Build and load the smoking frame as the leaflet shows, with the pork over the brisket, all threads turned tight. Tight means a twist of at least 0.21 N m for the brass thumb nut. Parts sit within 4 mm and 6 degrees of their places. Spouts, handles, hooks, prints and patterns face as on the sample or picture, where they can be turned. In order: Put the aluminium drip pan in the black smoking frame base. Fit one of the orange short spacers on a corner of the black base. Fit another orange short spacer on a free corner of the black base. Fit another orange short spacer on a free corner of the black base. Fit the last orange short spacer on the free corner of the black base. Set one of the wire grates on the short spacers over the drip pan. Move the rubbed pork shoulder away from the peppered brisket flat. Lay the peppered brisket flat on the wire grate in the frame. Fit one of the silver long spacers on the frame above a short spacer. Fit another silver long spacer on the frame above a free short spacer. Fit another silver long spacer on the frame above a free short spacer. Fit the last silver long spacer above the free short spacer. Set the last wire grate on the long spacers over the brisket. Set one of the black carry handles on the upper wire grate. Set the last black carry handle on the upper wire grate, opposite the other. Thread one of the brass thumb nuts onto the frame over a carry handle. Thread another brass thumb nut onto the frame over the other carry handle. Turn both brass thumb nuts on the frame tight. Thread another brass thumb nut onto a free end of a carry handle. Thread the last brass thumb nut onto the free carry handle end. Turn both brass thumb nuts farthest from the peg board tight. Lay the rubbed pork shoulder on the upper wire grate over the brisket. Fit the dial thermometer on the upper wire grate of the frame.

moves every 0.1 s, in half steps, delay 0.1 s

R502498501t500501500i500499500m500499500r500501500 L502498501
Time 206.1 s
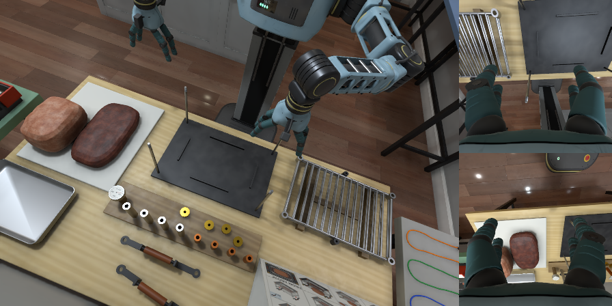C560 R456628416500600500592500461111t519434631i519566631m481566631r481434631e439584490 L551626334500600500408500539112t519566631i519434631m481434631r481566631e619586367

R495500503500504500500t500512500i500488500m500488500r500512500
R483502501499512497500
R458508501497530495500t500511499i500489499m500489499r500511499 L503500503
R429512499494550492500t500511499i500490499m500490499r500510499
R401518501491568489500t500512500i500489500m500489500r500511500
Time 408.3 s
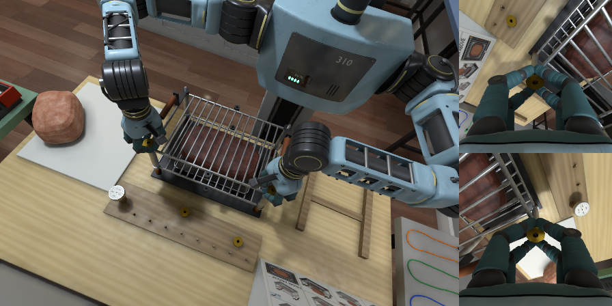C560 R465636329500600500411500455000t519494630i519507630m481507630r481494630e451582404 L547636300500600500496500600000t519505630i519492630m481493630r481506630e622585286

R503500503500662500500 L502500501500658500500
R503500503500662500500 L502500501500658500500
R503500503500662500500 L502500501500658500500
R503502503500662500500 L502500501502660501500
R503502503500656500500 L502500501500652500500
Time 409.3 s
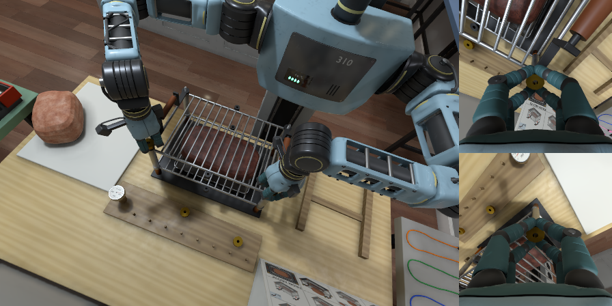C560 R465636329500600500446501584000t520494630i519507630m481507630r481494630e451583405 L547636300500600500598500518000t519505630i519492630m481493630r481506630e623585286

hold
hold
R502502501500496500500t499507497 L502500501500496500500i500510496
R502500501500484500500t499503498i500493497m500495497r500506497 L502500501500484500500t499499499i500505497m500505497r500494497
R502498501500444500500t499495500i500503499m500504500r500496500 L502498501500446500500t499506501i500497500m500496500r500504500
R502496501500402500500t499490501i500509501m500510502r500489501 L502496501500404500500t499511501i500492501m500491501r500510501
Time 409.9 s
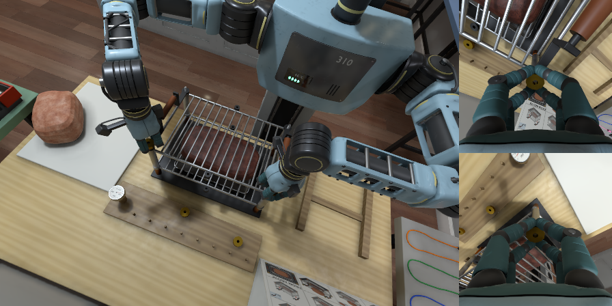C560 R465636329500600500441501581000t519493630i519508630m481507629r481493630e451583405 L547636300500600500597500525000t519507630i519492629m481492630r481507630e622585286

R502494501500366500500t499490501i500510501m500511502r500489501 L502494501500368500500t499511501i500490502m500490501r500511501
R502494501500348500500t499491501i500510501m500511501r500489501 L503494503500352500500t500510501i500491501m500491501r500510501
R502494501500342500500t500496500i500504500r500495500 L503494503500344500500t500504501i500496501m500496501
R502496501500340500500t500499500m500502500r500499500 L503496503498342499500t500500501m500499500r500501500
R501496503500338500500t500501500i500499500m500499500 L504498501498342499500t500499500m500501500
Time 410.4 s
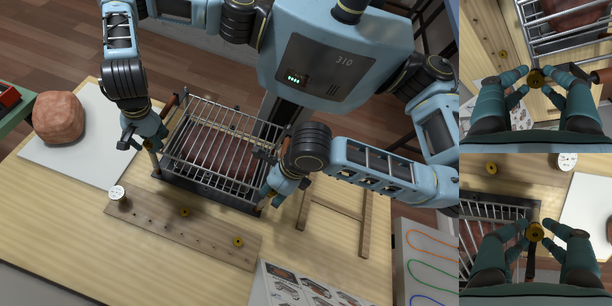C560 R465635329500600500400500499020t518482631i519518631m481519631r481482631e451583404 L547635300500600500538500592020t519518632i519482631m481482631r481518631e622585286

R502498501500338500500m500498500 L504498501498342499500i500501500
R502498501500338500500 L504498501499342502500
R504498501500340500500 L501498503499342502500
R504498501500340500500 L501500503499340502500
R504498501500338500500 L501500503500340500500
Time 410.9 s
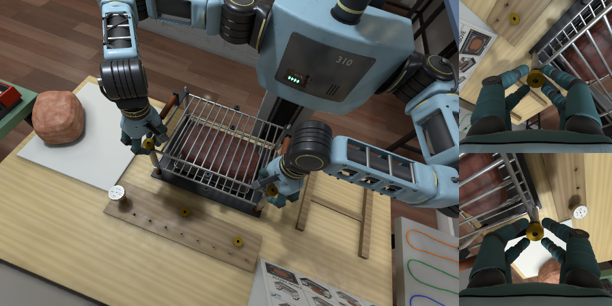C560 R465635329500600500452500412018t518483631i519517631m481517631r481483631e451583404 L547635300500600500439500580019t519517631i519483631m481483631r481518631e622585286

R502498501500338500500 L502500501500340500500
R502498501500338500500 L502498501498342499500
R502500501500338500500 L502498501498342499500
R502500501500340500500e500494500 L504498501498342499500e496500499
R504498501500340500500 L504500501500342500500
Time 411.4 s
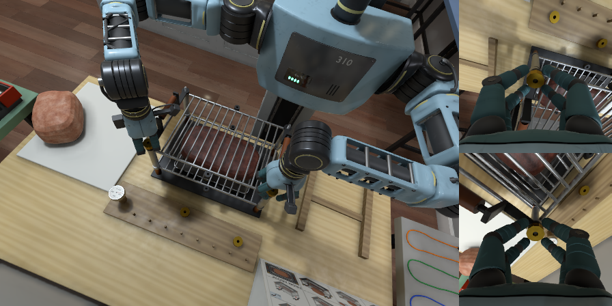C560 R464635329500600500553500415018t518483631i519517631m481517631r481483631e451584404 L547635300501600500401501487019t519518631i519483631m481483631r481518631e622585286

R504498501500340500500 L504500501500342500500
R504498501500338500500 L502500501500342500500
R502498501500338500500 L502500501500340500500
R502498501500338500500 L501500503500340500500e498494499
R501498503500338500500e500500500 L501500503500340500500
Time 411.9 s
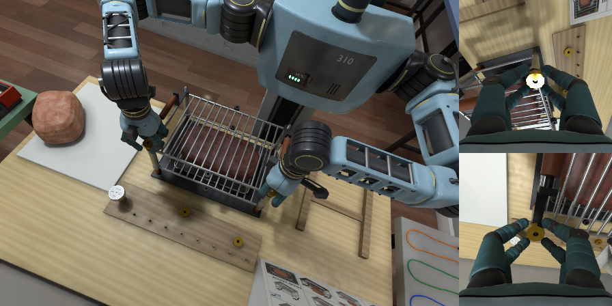C560 R464635329500600500600500505018t518483631i519517631m481517631r481483631e451583404 L547635300501600500461500408019t519518631i519483631m481483631r481518631e622586286

R503500503500338500500 L504498501500342500500e500498500
R503498503500340500500 L502496501500342500500
R504500501500340500500 L504500501500342500500
R504498501500346500500t500505500i500495500m500495500r500505500 L502500501500348500500t500495500i500505500m500505500r500495500
R502498501498380499500 L502500501500382500500
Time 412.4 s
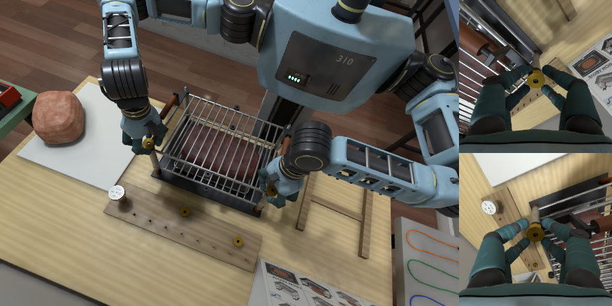C560 R465635329500600500545500589016t518484631i519516631m481516631r481484631e451583404 L547635300500600500560500420016t519516631i519484631m481484631r481517631e622585286

R502498501498422499500t500505500i500495500m500495500r500505500 L502500501500422500500t500495500i500505500r500495500
Rt500505500i500495500m500495500r500505500 L504498501500462500500t500495500i500505500m500505500r500495500
R504498501499494502500t500505500i500495500m500495500r500505500 L504498501500496500500t500499500i500505500m500505500r500495500
R503500503499544502500t500505500i500495500m500495500r500500499 L504500501500544500500i500505500m500505500r500495500
R503502503500592500500t500505500i500494500m500495500r500499500 L502502501500590500500t500498500i500501500m500501500r500499500
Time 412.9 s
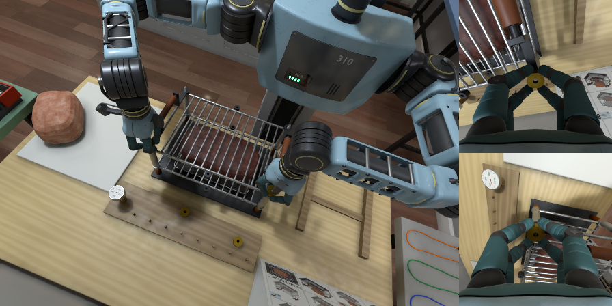C560 R465635329500600500518500598003t518491632i519510632m481510631r481489631e451583404 L547635300500600500579500439006t519512632i519490632m481489632r481510631e622586286

R502502501500630500500t500502499i500498499m500498499r500502499 L502502501500628500500t500494498i500506497m500505498r500495498
R502500501500650500500t500505498i500493497m500493497r500509498 L504502501500648500500t500491496i500511494m500510495r500490495
R502500501500658500500t500508496i500488494m500488494r500514495 L504502501500656500500t500491496i500514493m500513494r500487494
R502500501500662500500t500510495i500486493m500485493r500515494 L501500503500660500500
R502500501500664500500t500509496 L501500503500660500500
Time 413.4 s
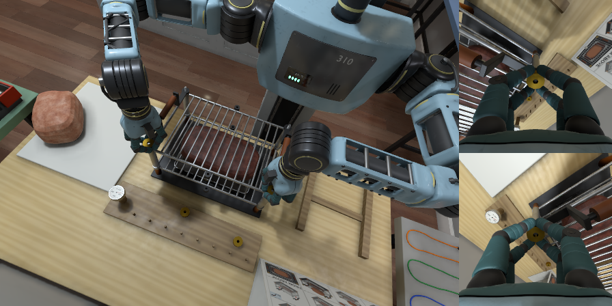C560 R465635329500600500590500545000t519494631i519507631m481507631r481493630e451584404 L547635300501600500500500400000t519507630i519493630m481493630r481507630e622586286

R502498501500664500500m500487494 L502498501500662500500
R502498501500664500500 L502498501500662500500
R502498501500664500500 L504498501502662501500
R502500501500664500500 L504498501502662501500
R502500501500664500500 L504498501502660501500
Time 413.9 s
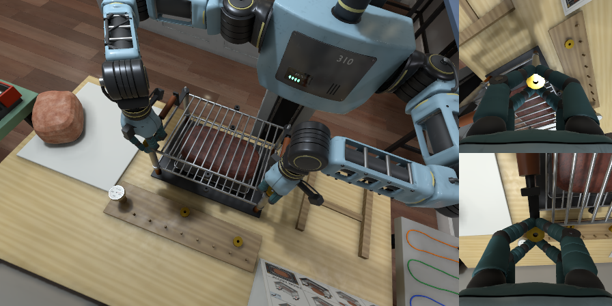C560 R465635329500600500582500442000t519494631i519507631m481507630r481493630e451584404 L547635300501600500413501451000t519507630i519493630m481493630r481507630e622585286

R502498501500664500500 L502498501499660502500
R501498503500664500500 L502498501499660502500
R501498503500664500500 L502498501499662502500
R501500503500664500500 L502498501500662500500
R501500503500664500500 L502498501500662500500
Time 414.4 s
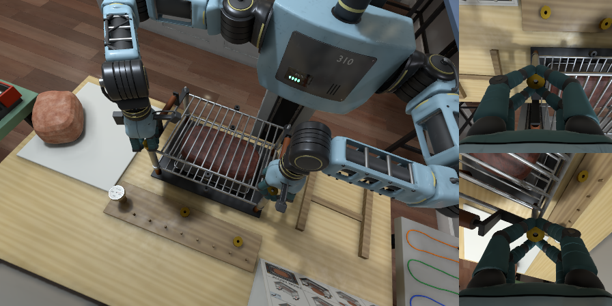C560 R465636329500600500488500401000t519494631i519507631m481507630r481493630e451584404 L547636300500600500414501552000t519507630i519493630m481494630r481507630e622585286

R501498503500664500500 L501498503500662500500
R501498503500664500500 L504498501500662500500
R501498503500664500500 L504498501500662500500
R501500503499664502500 L504498501500662500500
R501498503499664502500 L503498503500662500500
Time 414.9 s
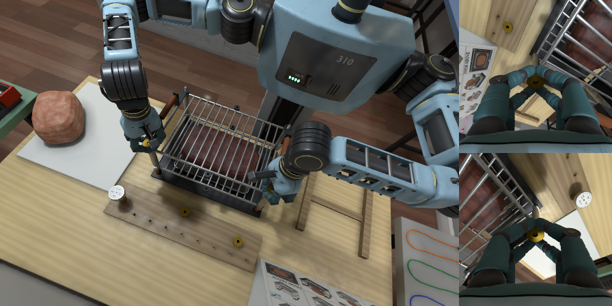C560 R464636329501600500407501464000t519494631i519507631m481506630r481494630e451584404 L547636300500600499504501600000t519507630i519493630m481494630r481507630e622585286

R504498501499664502500 L504498501502660501500
R504498501500664500500 L504498501502660501500
R504498501500664500500 L502498501500660500500
R504498501500656500500 L502498501500654500500
R502498501500616500500 L504498501500616500500
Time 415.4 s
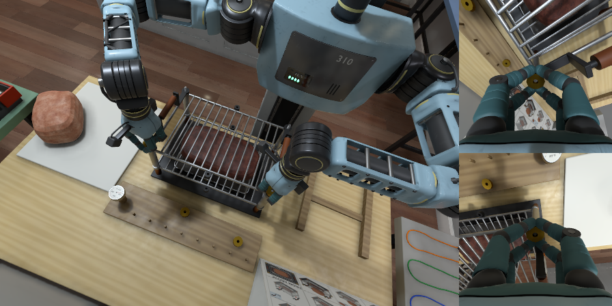C560 R465636329500600500430500572000t519494631i519507631m481506630r481494630e451585404 L547636300500600500593500538000t519507630i519493630m481494630r481507630e623585286

R502498501500570500500
hold
hold
hold
hold
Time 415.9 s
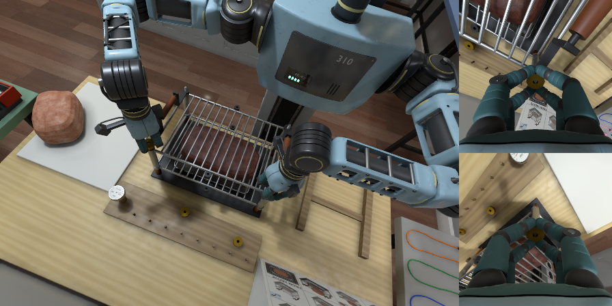C560 R465636329501600500447500585000t519494631i519507631m481506630r481494630e451585404 L547636300500600500598500518000t519507630i519493630m481494630r481507630e623585286

R502498501499496502500 L504498501500496500500
R502496501499484502500t499503498i500493496m500494497r500506497 L504496501500486500500t499499499i500506497m500504497r500495497
R501496503500444500500t499495500i500503499m500504500r500496500 L503496503500446500500t499505501i500497500m500496500r500504500
R501496503500400500500t499490501i500509501m500511501r500490501 L503496503498402499500t500509501i500491501m500491501r500509501
R501496503500366500500t500490501i500510501m500511501r500490501 L504496501498368499500t500509501i500490501m500490501r500511501
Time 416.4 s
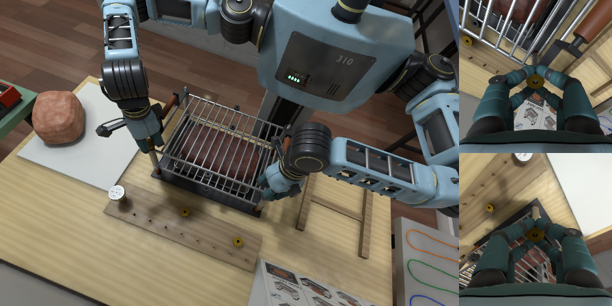C560 R464635329500600500424500565008t519487631i519512631m481511631r481488631e451585405 L547635300500600500589500546009t519513631i519488630m481488630r481512630e623585286

R504496501500348500500t500491501i500509501m500511501r500491501 L502498501498350499500t500507501i500490501m500491501r500510501
R504498501500342500500t500495500i500504500m500506500r500496500 L502500501500344500500i500493501m500496501r500505501
R502498501500340500500t500499500m500501500r500499500 L502500501499342502500t500501500i500498500m500499500r500501500
R502498501500338500500t500501500 L504500501499342502500i500501500m500501500r500499500
R502500501500338500500t500502500 L503498503499342502500t500499500
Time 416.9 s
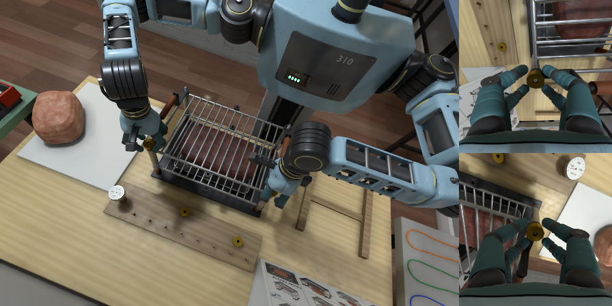C560 R464635329500600500402500478019t519482631i519517631m481518631r481482631e451585404 L547635300500600500518500598020t519518631i519481631m481482631r481518631e623585286

R504500501500338500500 L503498503500342500500
R502500501500340500500 L501498503500342500500
R502498501500340500500 L501500503500342500500
R502498501500340500500 L502500501498342499500
R504498501500338500500 L502500501498340499500
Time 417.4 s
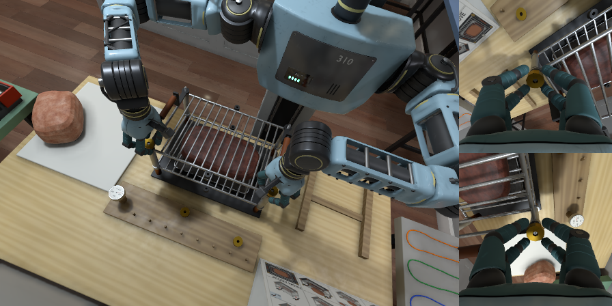C560 R464635329500600500471500404018t519483631i519517631m481517631r481483631e451585404 L547635300500600500424500565018t519517631i519483631m481483631r481517631e622586286

R504498501500338500500 L504498501500340500500
R504498501500338500500 L503498503500340500500
R502498501500338500500 L504500501500342500500
R502498501500338500500 L502500501500342500500
R502498501500340500500 L502500501498342499500
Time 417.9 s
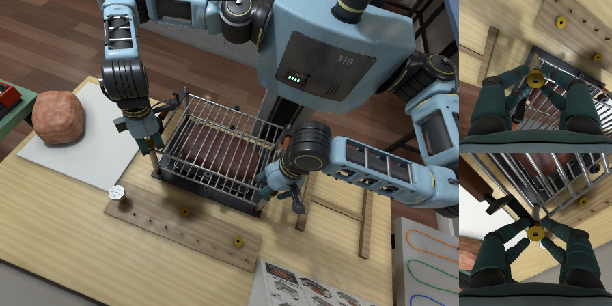C560 R464635329500600500570500428018t519483631i519517631m481517631r481483631e451586404 L547635300501600500406501467018t519517631i519483631m481483631r481517631e622586286

R504498501500340500500 L502498501498342499500
R504498501500340500500e497496497 L502498501498342499500
R504498501500338500500 L502498501500342500500
R502498501500338500500 L502500501500340500500
R501498503500338500500 L502500501500340500500
